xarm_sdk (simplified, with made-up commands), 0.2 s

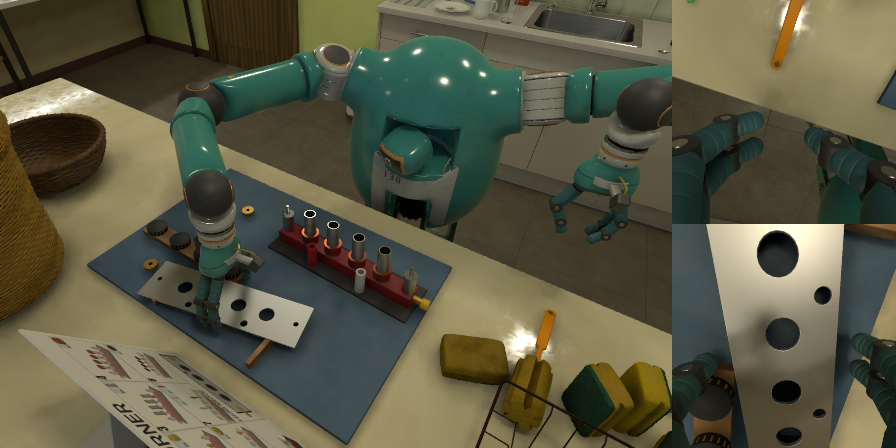R 561 -261 50, 4 0 -100, 100 -4 4, 106, tips 0 -62 146, 12 61 147, -12 61 146. L 319 314 190, 0 0 -100, 3 -100 0, 32, tips 0 25 145, 12 -24 147, -12 -24 147. Base. Camera 970 66 683, -71 -21 -67, -31 95 2
right.set_servo_cartesian([561.0, -261.3, 50.1, 177.6, -0.3, 87.7])
right.set_gripper_position(715)
right.move_thumb(0.0, -62.3, 145.9)
right.move_index(11.5, 60.6, 146.6)
right.move_middle(-11.5, 61.0, 146.4)
left.set_servo_cartesian([319.3, 314.4, 190.3, -180.0, -0.2, 1.9])
left.set_gripper_position(214)
left.move_thumb(0.0, 24.9, 145.4)
left.move_index(11.5, -23.9, 146.7)
left.move_middle(-11.5, -24.0, 146.6)
base.move(0.0, 0.0, 0.0)

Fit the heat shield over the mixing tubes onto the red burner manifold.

right.set_servo_cartesian([561.0, -261.3, 38.1, 177.6, -0.3, 87.7])
right.set_gripper_position(718)
right.move_thumb(0.0, -62.5, 145.8)
right.move_index(11.5, 61.0, 146.5)
right.move_middle(-11.5, 61.4, 146.4)
left.set_servo_cartesian([319.3, 314.4, 190.4, -180.0, -0.2, 1.9])
left.set_gripper_position(217)
left.move_thumb(0.0, 25.0, 145.4)
left.move_index(11.5, -24.3, 146.6)
left.move_middle(-11.5, -23.8, 146.5)
base.move(0.0, 0.2, 0.0)
